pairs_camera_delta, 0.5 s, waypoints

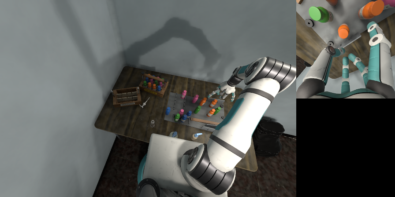R 574 -26 957, 0 52 85, 22 -83 51, 15, tips 0 -15 147, 86 -28 147, 9 13 147, -9 13 147, -86 -28 147. Base. Camera 923, 0 -52 -86

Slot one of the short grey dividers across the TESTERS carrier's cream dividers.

position x=+1 y=+19 z=+30 index index_x=+0 index_y=+0 index_z=+0 middle middle_x=+0 middle_y=+0 middle_z=+0 ring ring_x=+0 ring_y=+0 ring_z=+0 little little_x=+0 little_y=+0 little_z=+0 | base forward=+0 left=+0 turn_left=+0.0
